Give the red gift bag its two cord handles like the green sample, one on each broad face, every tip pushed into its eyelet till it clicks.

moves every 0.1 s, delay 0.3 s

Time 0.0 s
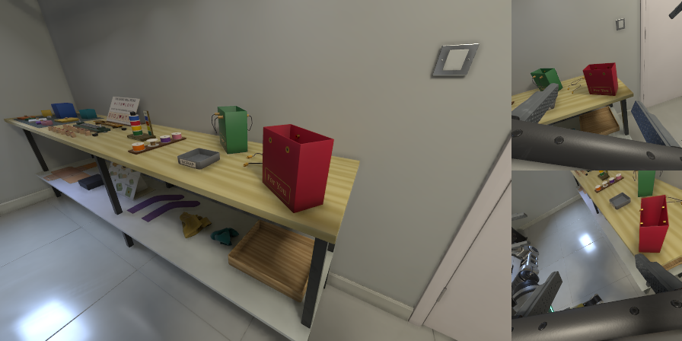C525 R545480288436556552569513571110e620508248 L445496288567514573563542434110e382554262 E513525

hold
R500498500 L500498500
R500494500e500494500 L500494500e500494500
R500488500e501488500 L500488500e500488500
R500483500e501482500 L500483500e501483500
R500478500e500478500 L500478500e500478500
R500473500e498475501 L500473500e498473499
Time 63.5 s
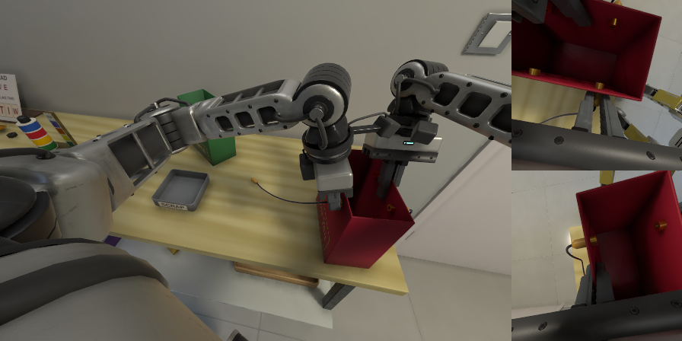C544 R570577315495591459401500511003e587524266 L542574308531595497488501401011e461548332 E533544

hold
hold
hold
hold
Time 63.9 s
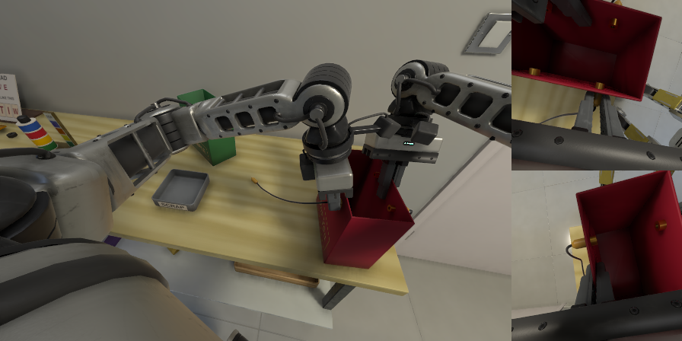C544 R570577314495591459401499512003e587524266 L541574308531595497488501401011e461548332 E533544

L499500500500499500529
hold
hold
hold
hold
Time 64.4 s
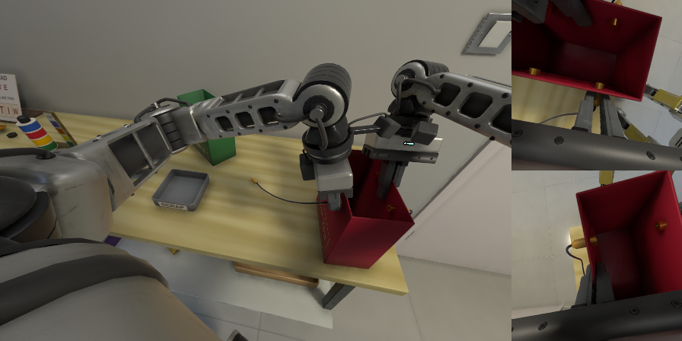C544 R570577314495591459401500512003e587524266 L541574308531595497488501401016e461548332 E533544

hold
L496498501
L488494503
L480492507500498500500
L473493513500493500500
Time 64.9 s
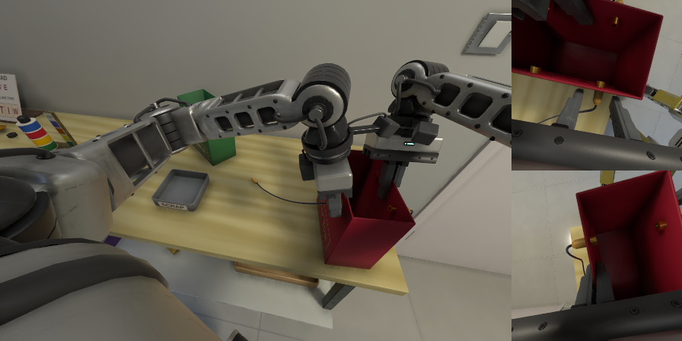C544 R570577314495591459401500511003e587524266 L541574308531595497489501401040e461548332 E533544

L474497516499488499500
L481501515499484499500
L488504513500482500500
L491506512501482500500
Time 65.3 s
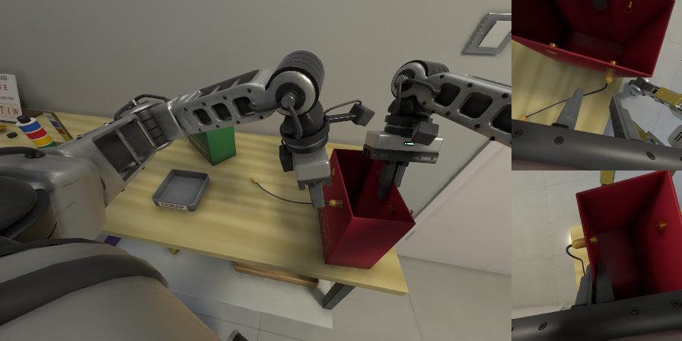C544 R570577314495591459401500511003e587524266 L532571312531595499496501400040e453547332 E533544

L491507512500481499500
L491507513500481499500
L492507512501481499500
L492507512501481500500
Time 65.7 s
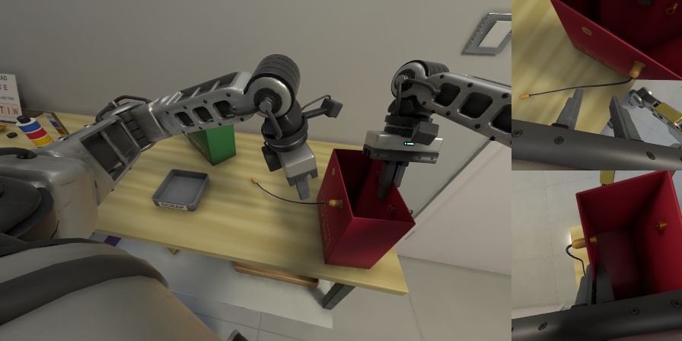C544 R570577314495591459401500511003e587524266 L526573318531595507522500403040e444547331 E533544

L492507512500482500500
L493508512500482499500
L493508512501481499500
L492508512501481499500
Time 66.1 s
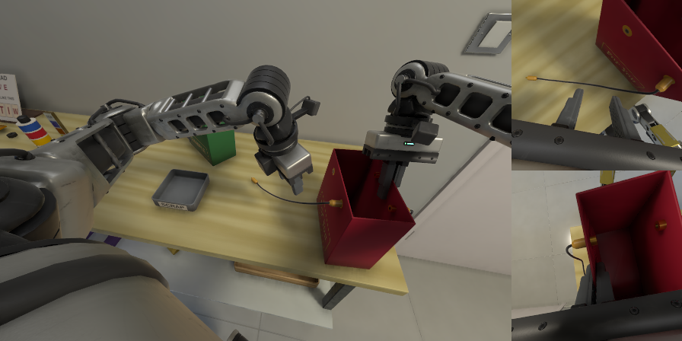C544 R570577314495591459401500511002e587524266 L523576323529594517549500413040e441548330 E533544

L493508512501481499500
L493508513501481500500
L493508513501482500500
L493508512500482500500
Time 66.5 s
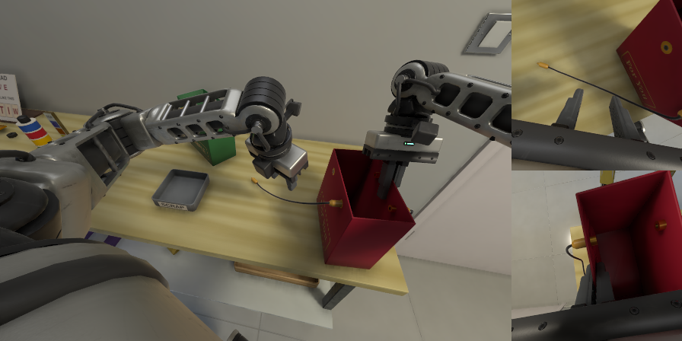C544 R570577314495591459401500511002e587524266 L519580329524594525572500430040e439549329 E533544

L493508512500481500500
L493509512501481499500
L493509512501482499500
L493508512501482500500
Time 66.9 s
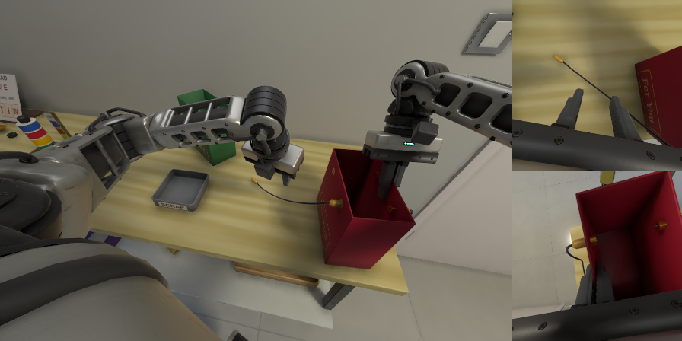C544 R570577314495591459401500511002e587524266 L516583334517594531588500453040e439551328 E533544

L494508512501481500500
L494508511501481500500e504502500
L493508512501481500500e503493503
L493508512501481500500e503494503
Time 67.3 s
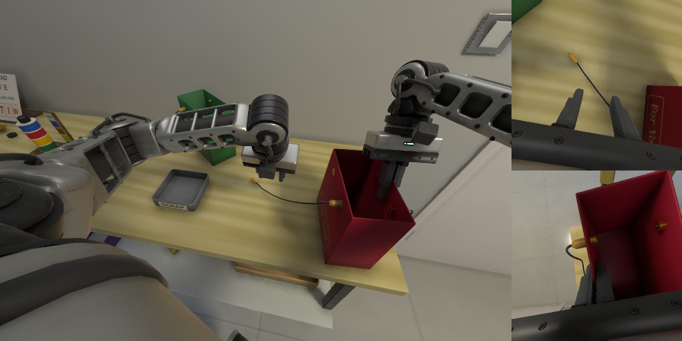C544 R570577314495591459401500511002e587524266 L513587340508593536598500480040e439553328 E533544

L493509512501482500500e504496502
L493509512501482500500e504495503
L493508512501481500500e505496503
L494508512501481500500e506496503
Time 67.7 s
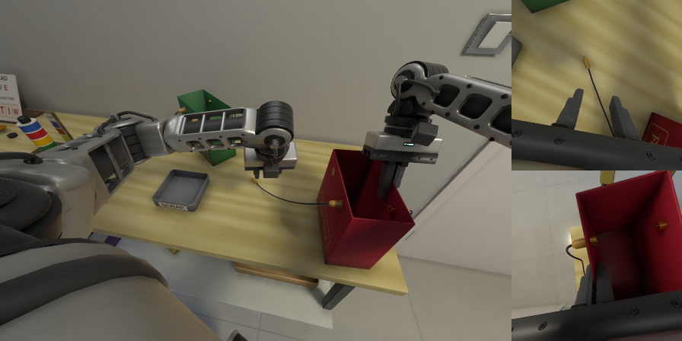C544 R570578314495591459401500511002e587524266 L510591345497592538600500508040e441552329 E533544

L494508512501482500500e506495503
L493508512501482500500
L493509512500483501500
L493509513500485501500
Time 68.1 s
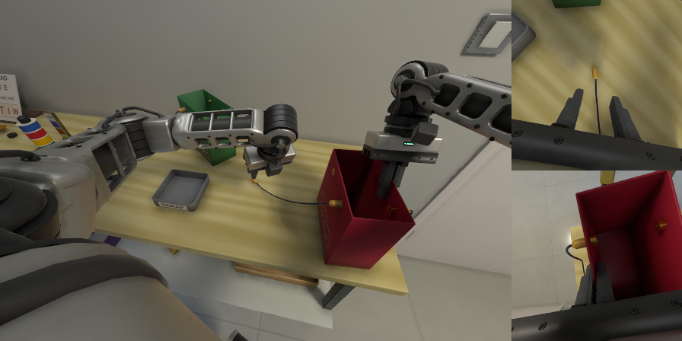C544 R570577314495591459401500511002e587524266 L508595350486592537593500536040e443551330 E533544

L493509513501490500500
L493508512501494500500
L494506509500497500500
hold
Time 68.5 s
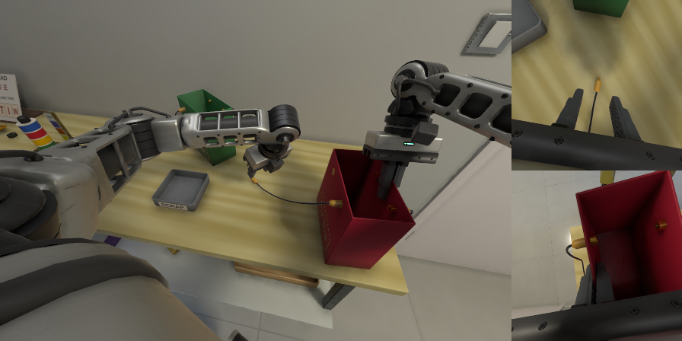C544 R570577314495591459401500511002e587524266 L505599356477592533582500557040e446551330 E533544

hold
hold
L500500500
L500501500500500500486
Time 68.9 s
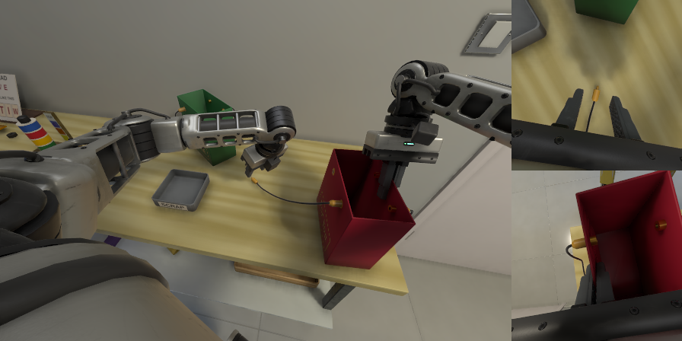C544 R570577314495591459401500511002e587524266 L503601359476591532580500560040e445552330 E533544

L500507501
L500513501
L500518501
L500520501
L500519501
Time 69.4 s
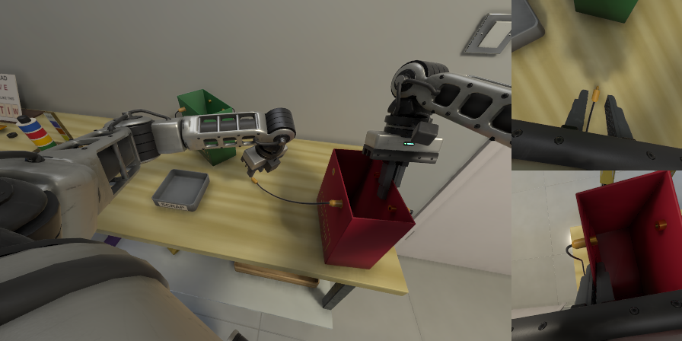C544 R570577314495591459401500511002e587524266 L503603359475591532580500560026e445552330 E533544

L500515501
L500510500
L500506500
L500503500
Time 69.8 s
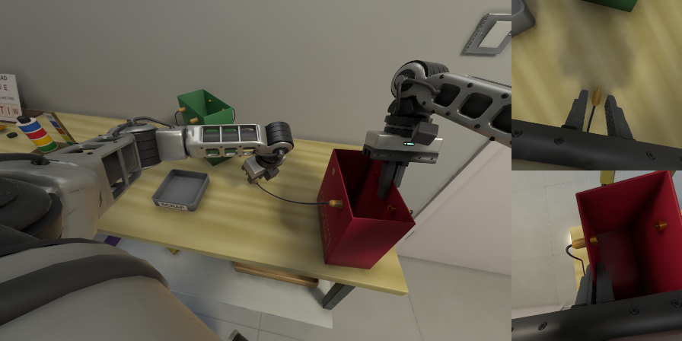C544 R570577314495591459401500511002e587524266 L503611359475591532580500560026e445555329 E533544

hold
hold
L500501500500500500474
hold
hold
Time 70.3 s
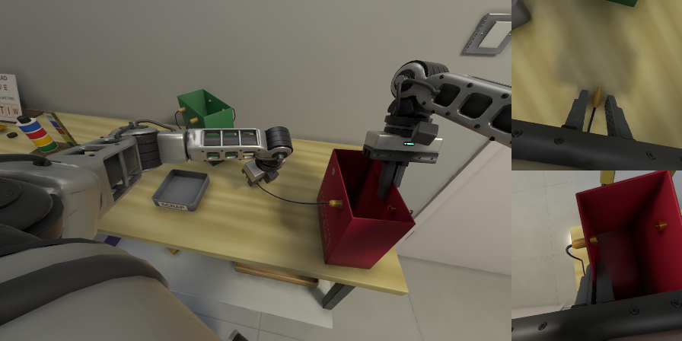C544 R570577314495591459401500511002e587524266 L503613360476591532580500560026e446556328 E533544

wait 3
L500495499500501500500
L501485499500503500500
L502477499500507500500
L503478497500513500500
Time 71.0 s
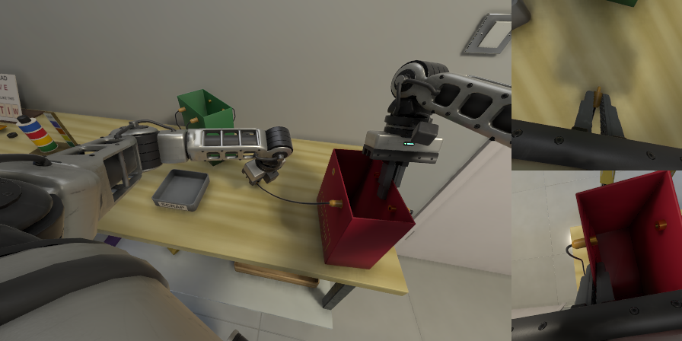C544 R570577314495591459401500511002e587524266 L503613360475591532580500560011e446556328 E533544

L504483496500517500500
L504486495500518500500
L505488494500518500500
L506489494500519500500
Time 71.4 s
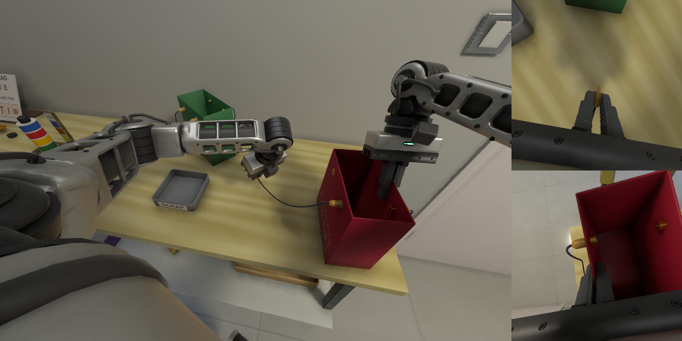C544 R570577314495591459401500511002e587524266 L504605359479591535586500551011e443553329 E533544

L507490493500519500500
L506490493500518500500
L507490493500518500500
L507491492500518500500
